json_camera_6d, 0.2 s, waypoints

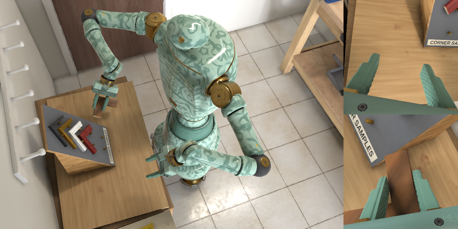R -340 -36 1602, -37 85 37, -89 -21 -39, 35. L -89 214 1370, -76 37 53, -7 -86 50, 60. Base. Camera 1502, 2 -50 -86
{"right": {"position": [-0.340, -0.036, 1.602], "rotation": [0.255, 0.476, -0.842, -0.895, -0.213, -0.392], "gripper": 0.035}, "left": {"position": [-0.089, 0.214, 1.370], "rotation": [-0.642, -0.349, -0.683, -0.066, -0.862, 0.503], "gripper": 0.060}, "base": [0.000, 0.000, 0.000]}

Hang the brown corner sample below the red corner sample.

{"right": {"position": [-0.324, -0.020, 1.586], "rotation": [0.395, 0.491, -0.777, -0.851, -0.122, -0.510], "gripper": 0.025}, "left": {"position": [-0.089, 0.214, 1.370], "rotation": [-0.642, -0.350, -0.683, -0.065, -0.862, 0.503], "gripper": 0.060}, "base": [0.000, 0.000, 0.000]}
